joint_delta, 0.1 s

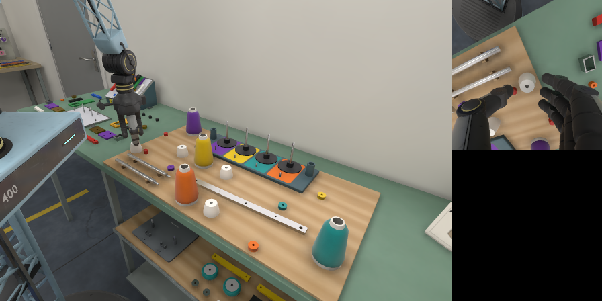R joints -77 34 -4 126 5 20 -44, 208 495 76, 1 0 -100, -39 92 0, 53, tips 0 -39 176, 30 37 178, 0 37 178, -30 37 178. Torso joints 592. Base. Camera 531 -416 526, 3 87 -49, 100 -3 2

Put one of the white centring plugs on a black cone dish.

R504506504499502495498501t500500500i500500500m500500500r500500500 B500500500
